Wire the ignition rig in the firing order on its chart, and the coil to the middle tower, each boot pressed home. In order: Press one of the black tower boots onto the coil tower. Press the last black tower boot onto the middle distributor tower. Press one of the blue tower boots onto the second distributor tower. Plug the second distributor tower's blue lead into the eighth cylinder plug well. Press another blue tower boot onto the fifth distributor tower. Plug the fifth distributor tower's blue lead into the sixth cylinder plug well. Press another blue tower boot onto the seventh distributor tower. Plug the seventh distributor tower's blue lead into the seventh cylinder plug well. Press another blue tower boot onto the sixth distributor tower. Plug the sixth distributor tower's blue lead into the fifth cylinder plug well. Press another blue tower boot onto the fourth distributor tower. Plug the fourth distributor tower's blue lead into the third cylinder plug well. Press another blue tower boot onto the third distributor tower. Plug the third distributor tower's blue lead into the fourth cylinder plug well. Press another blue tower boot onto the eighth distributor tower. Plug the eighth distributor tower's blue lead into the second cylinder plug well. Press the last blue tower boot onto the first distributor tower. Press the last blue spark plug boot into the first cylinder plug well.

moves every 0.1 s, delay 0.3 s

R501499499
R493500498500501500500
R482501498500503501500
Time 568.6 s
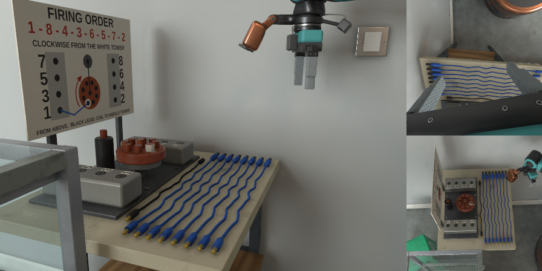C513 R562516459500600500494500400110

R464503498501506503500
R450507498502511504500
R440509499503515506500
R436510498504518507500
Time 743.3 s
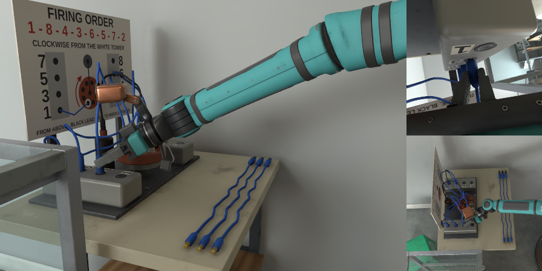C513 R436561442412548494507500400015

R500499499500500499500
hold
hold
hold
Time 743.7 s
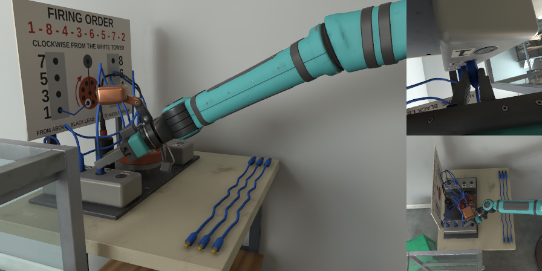C513 R436561442412547494507500400015

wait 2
R500497500501500499500
R500496500
R500495500
hold
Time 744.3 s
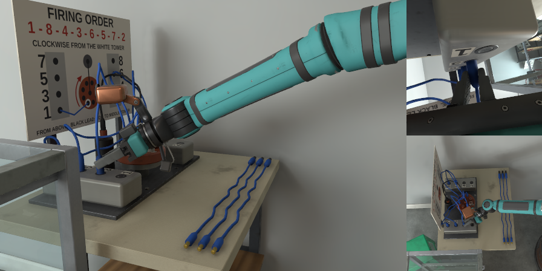C513 R436561442412548494507500400015

hold
R501498499500500500500
hold
hold
hold
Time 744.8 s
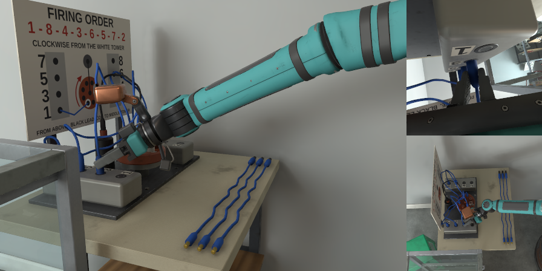C513 R436561442413549494507500400015

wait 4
R501498499500500500510
R501498499500500500507
hold
R504497499499501500500
R510494500498503499500
R519490500495506497500
R527489500493508495500
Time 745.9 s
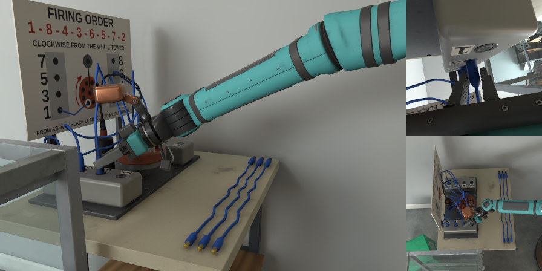C513 R436561442413549494507500400022

R534489498489509494500
R538491496487511492500
R539494493484512491500
R536497490484512489496
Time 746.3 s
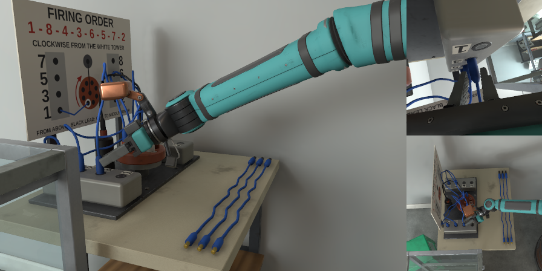C513 R441559442414552496501495400022

R532501487484512489500
R527505484484512488500
R522507481484512488500
R518509480484512488500
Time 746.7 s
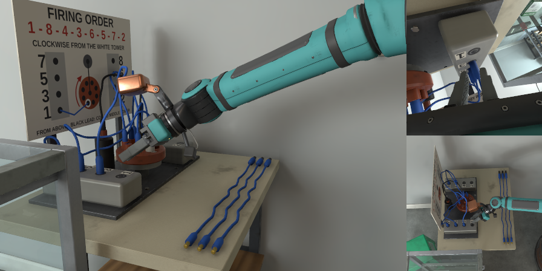C513 R453557440419559498487478403018

R514509479484512488500
R513508479484513488500
R512507479485513488500
R511506480485513488500
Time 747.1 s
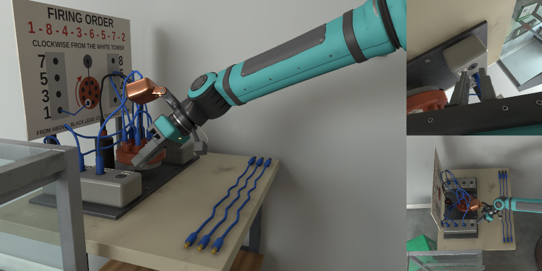C513 R461560434428569496469463413018

R511504480485513488500
R511503480486514488500
R512502479486514488500
R513502479486514488500
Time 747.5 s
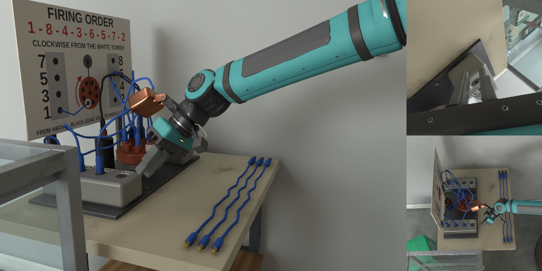C513 R465563428437577493451453427018

R514502479486514488500
R515501479487514488500
R516501478487514487500
R517501478487514487500
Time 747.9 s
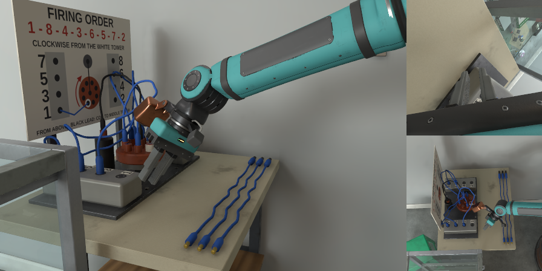C513 R469564421447584488433450446018

R518501479487514487500
R518501479487514487500
R519500479487514487500
R520501479488515487500
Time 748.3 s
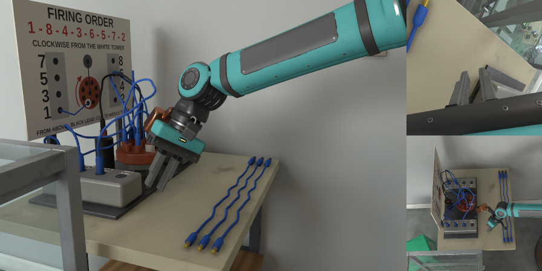C513 R474565414457589483418454466018

R521500480488515487500
R522500481488515487500
R522499482487514487500
R523499483487514487500
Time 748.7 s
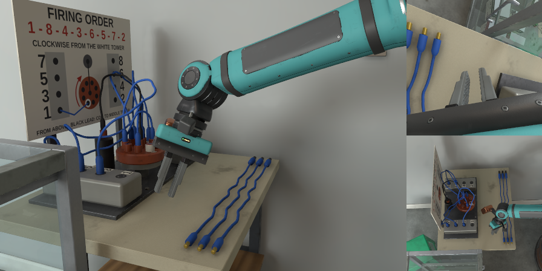C513 R480566407467591475408463489018

R523501485488514487500
R522503487488515487500
R518507491489514488500
R513510494490512490500
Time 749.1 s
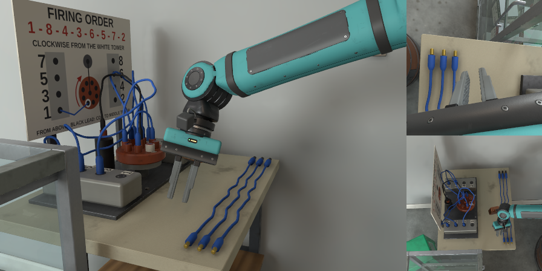C513 R488567400476591466403478510018

R508512497493508493500
R505510498495505495500
R503506498497503497500
hold
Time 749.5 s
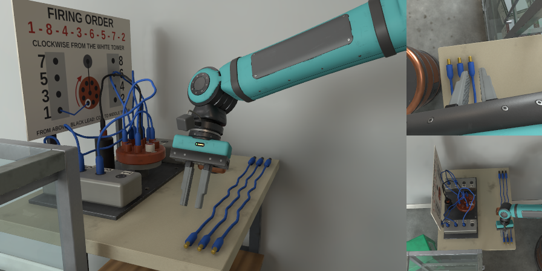C513 R494569397482589458405494529018

R501500499
hold
hold
R500503497
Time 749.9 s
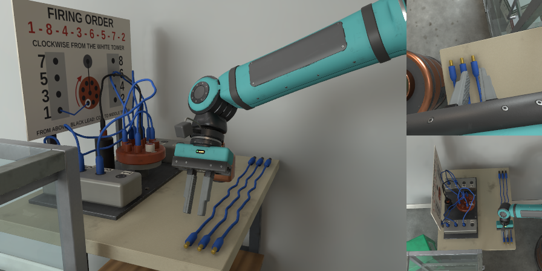C513 R495572397484587454406500534018

R499508494
R497515491
R496519490
R498520492500501500500
R500519496
